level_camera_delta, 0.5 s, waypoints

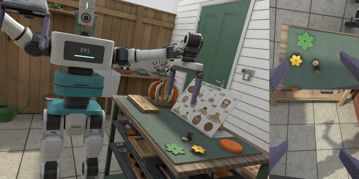R -378 58 641, 10 87 -49, -98 0 -20, 128. L 248 206 839, 1 100 0, -62 1 78, 128. Base. Camera 459, 4 24 97, 99 -16 0

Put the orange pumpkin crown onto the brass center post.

R501500500501500501500 L500500499500500500500 B654511583
